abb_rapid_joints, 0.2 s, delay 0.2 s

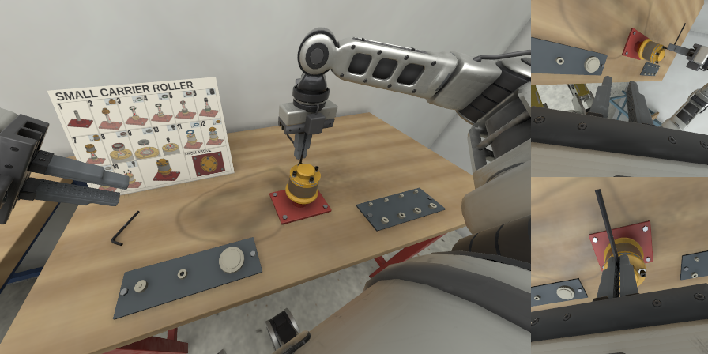R joints 99 64 -88 113 98 -98 59, 394 -276 156, 0 0 -100, -17 -99 0, 4. L joints 98 60 -81 123 122 -61 -118, 353 78 240, 1 -71 -71, 0 -71 71, 23. Torso joints 366. Base. Camera 113 -37 422, 64 -32 -70, -45 -89 0
T_ROB_R: MoveAbsJ [99.4,64.2,-88.5,113.4,98.0,-97.6,59.3], vmax, fine, tool0;
T_ROB_R: g_MoveTo 4.3;
T_ROB_L: MoveAbsJ [98.1,60.3,-80.5,123.3,122.3,-60.7,-118.2], vmax, fine, tool0;
T_ROB_L: g_MoveTo 22.5;
Set_torso [365.9];
Set_base [0.0,0.0,0.0];

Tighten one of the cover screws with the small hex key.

T_ROB_R: MoveAbsJ [103.0,65.8,-92.5,114.5,98.6,-96.2,114.5], vmax, fine, tool0;
T_ROB_R: g_MoveTo 0.0;
T_ROB_L: MoveAbsJ [98.2,60.2,-80.4,123.1,122.4,-60.9,-118.1], vmax, fine, tool0;
Set_torso [364.3];
